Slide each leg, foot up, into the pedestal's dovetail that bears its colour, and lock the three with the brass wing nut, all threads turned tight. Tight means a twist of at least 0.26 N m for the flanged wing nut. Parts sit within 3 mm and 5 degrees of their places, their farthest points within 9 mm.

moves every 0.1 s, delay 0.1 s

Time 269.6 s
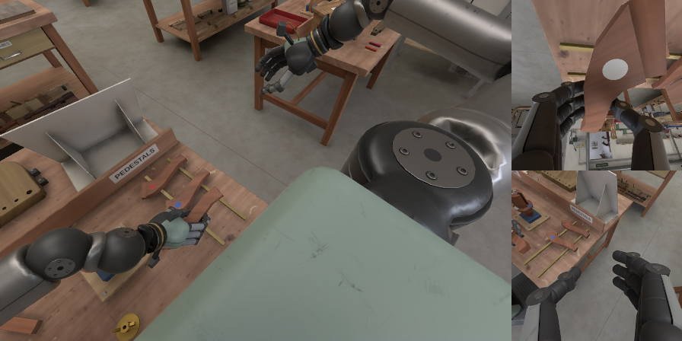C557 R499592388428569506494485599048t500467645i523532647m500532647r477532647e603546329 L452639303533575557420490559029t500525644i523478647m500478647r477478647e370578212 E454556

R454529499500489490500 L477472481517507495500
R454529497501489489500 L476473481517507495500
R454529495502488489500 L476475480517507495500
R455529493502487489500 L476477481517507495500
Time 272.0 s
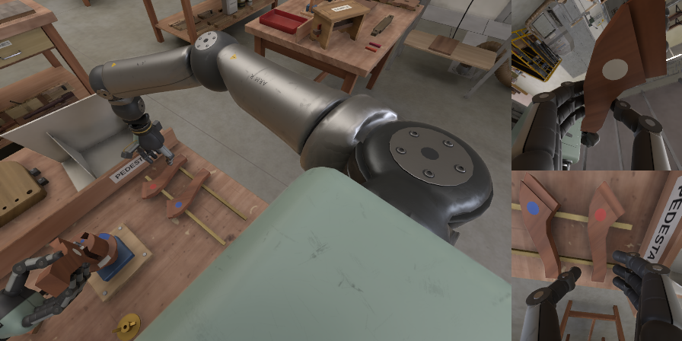C557 R414650366500600500410500543048t500467645i523532647m500532647r477532647e480553346 L406610269574471560436445553029t500525644i523478647m500478646r477478647e377578159 E454556

hold
R503499499 L503499501
R504499499
hold
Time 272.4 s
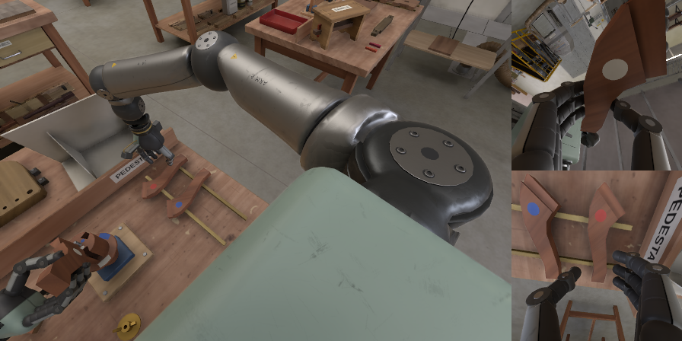C557 R414650365500600500410500543048t500467645i523532647m500532647r477532647e481553346 L406610270574471561436445553029t500525644i523478647m500478646r477478647e377578159 E454556

hold
hold
L502501500
L502504501
L503507502500501500500
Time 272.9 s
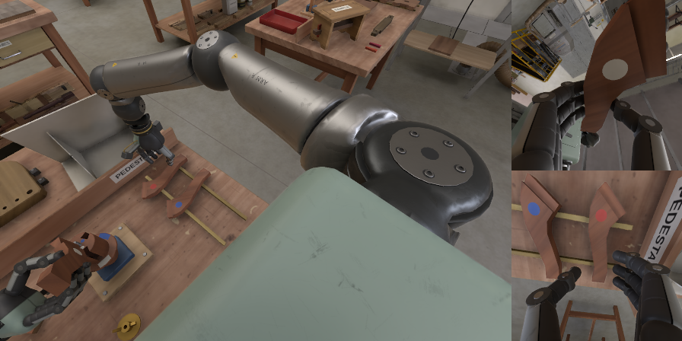C557 R414650365500600500410500543048t500467645i523532647m500532647r477532647e481553346 L406611270574471561436445553029t500525644i523478647m500478647r477478647e377579160 E454556

L503510502
L502509501
L502508500
L502507500
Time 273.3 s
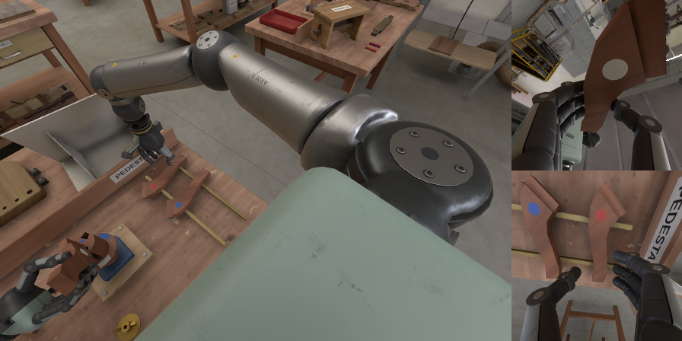C557 R414650365500600500410500543048t500467645i523532647m500532647r477532647e481553346 L407615270575471560436445554029t500525644i523478647m500478647r477478647e377581162 E454556

L502507500
L502507500
L501507500
L501505500
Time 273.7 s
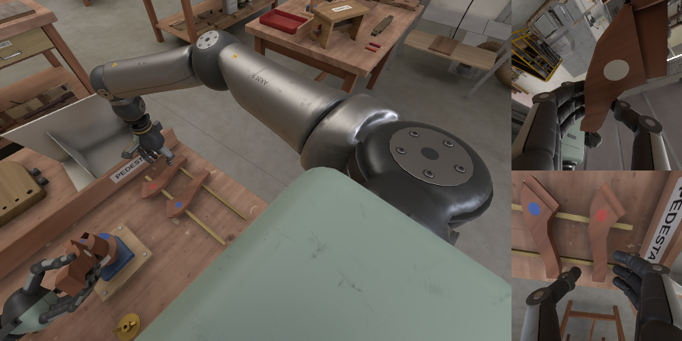C557 R414650365500600500410500543048t500467645i523532647m500532647r477532647e481553347 L407618270575471560436445553029t500525644i523478646m500478646r477478647e377583163 E454556

L500503500
hold
R501499500 L500502501
hold
hold
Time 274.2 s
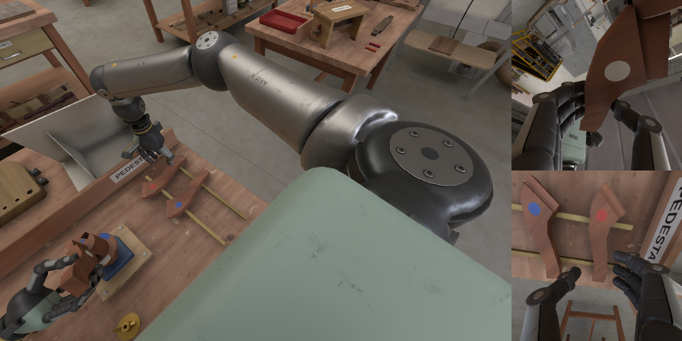C557 R414650365500600500410500543048t500467645i523532647m500532647r477532647e480553347 L407619271575471559437444553029t500525644i523479646m500478646r477478647e377583164 E454556

L498504501496500496500
L496507502495500493500
L497511502496500494500
L499515501
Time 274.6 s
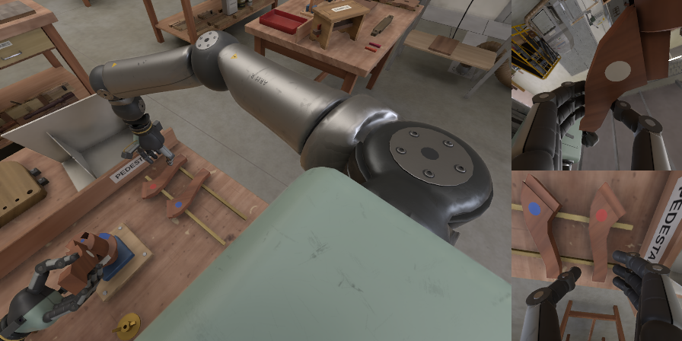C556 R414650366500600500410500543048t500467645i523532647m500532647r477532647e480553347 L406621271574469560434449555029t500525644i523479646m500478646r477478647e378586165 E454556

L499520500i500517494r500519493
L499523500
L499523501
L499521501
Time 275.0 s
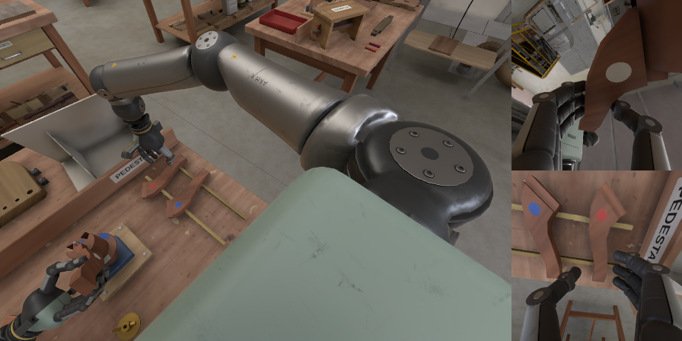C556 R414650366500600500410500543048t500467645i523532647m500532647r477532647e480553347 L406629271574469560434450555029t500525644i523479646m500478646r477477647e379591168 E454556

L499516500
L499511501
L500508500498499500500
L500506500498499500500
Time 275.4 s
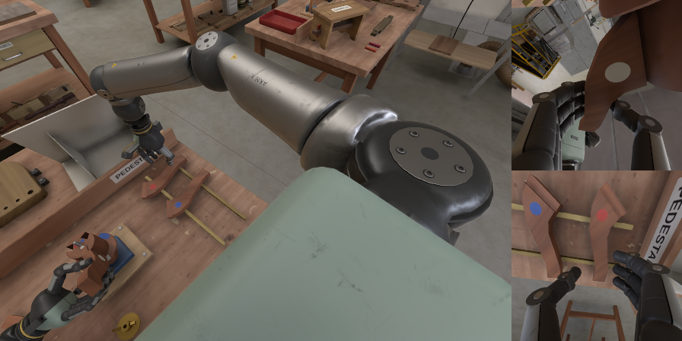C556 R413650366500600500410500543048t500467645i523532647m500532647r477532647e479553347 L405632272574469560434449555029t500525644i523479646m500478646r477477647e379593170 E454556

L500503499499500501500
L500500499500500502500t500468486r500521492
L500499499
hold
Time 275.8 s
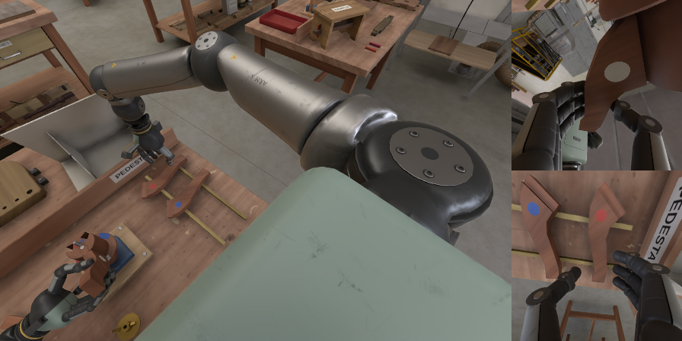C557 R414650365500600500410500543048t500467645i523532647m500532647r477532647e481553346 L407632271574470560435447555029t500525644i523478646m500478646r477478647e380591169 E454556

L501499500
hold
hold
L500501500499500499500
L500503501498500497500
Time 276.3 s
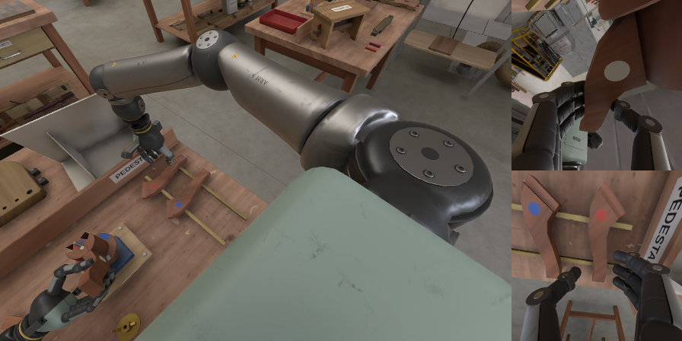C557 R414650365500600500410500543048t500467645i523532647m500532647r477532647e481552346 L406632271574470560435447555029t500525644i523478646m500478646r477478647e380591169 E454556

L499506501498499496500
L499508501497499495500
L500508501
R497501500 L498501500500500500500
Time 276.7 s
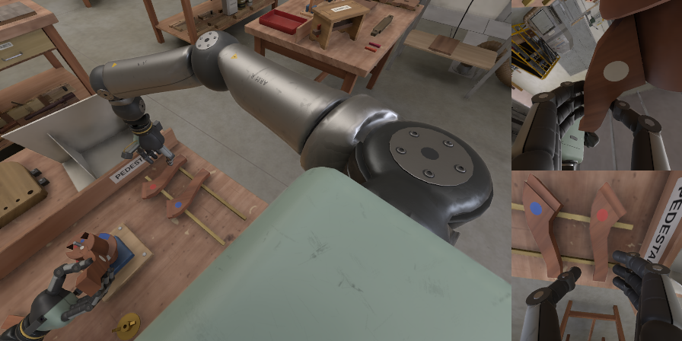C556 R413650366500600500410499543048t500467645i523532647m500532647r477532647e478553347 L404632272573468561433451555029t500524644i523478646m500477646r477477647e379594170 E454556

hold
L497501500
hold
hold
